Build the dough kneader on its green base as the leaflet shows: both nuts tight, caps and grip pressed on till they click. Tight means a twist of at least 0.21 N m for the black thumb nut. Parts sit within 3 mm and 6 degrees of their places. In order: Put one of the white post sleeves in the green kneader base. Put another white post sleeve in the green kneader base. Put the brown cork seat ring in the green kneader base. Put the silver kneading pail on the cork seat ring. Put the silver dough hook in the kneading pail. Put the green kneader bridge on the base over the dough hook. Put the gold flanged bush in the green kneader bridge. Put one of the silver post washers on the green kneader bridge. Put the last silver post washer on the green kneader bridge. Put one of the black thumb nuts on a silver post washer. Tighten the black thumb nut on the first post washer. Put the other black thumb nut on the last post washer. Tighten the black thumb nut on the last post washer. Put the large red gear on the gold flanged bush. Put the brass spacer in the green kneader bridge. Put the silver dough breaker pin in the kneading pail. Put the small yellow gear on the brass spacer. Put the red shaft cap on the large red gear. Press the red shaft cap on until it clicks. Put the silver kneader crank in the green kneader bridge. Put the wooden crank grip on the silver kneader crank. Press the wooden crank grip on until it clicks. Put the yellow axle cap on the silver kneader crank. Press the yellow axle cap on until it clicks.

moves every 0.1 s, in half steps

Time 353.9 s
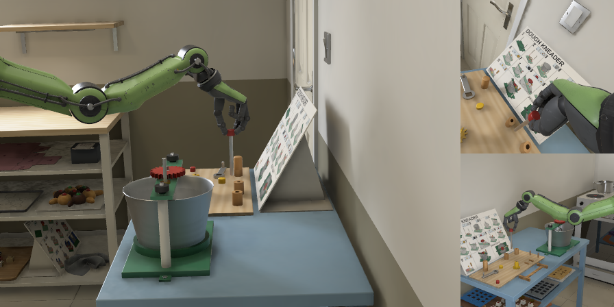C514 R497591692499600499594501535015t515531624i524561626m507561625r490543556e411565661

R490490494 B447501467
B446501468
B453501470
B465501477
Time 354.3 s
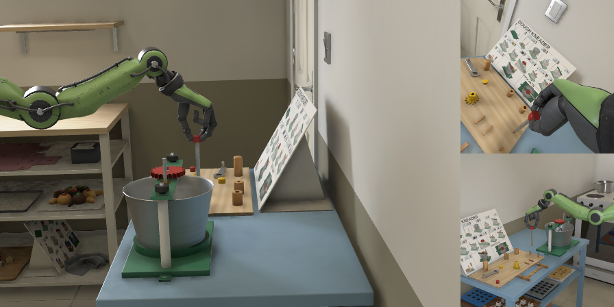C514 R476590670500600500596500527015t515531624i524561626m507561625r490543556e388565647

B482500488
R505504503
hold
Rt502510498i498493498
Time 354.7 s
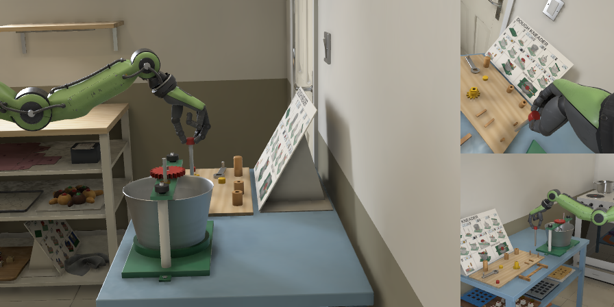C514 R474591668499600500597501526015t515531624i524561626m507561625r490543556e383565644

hold
hold
hold
hold
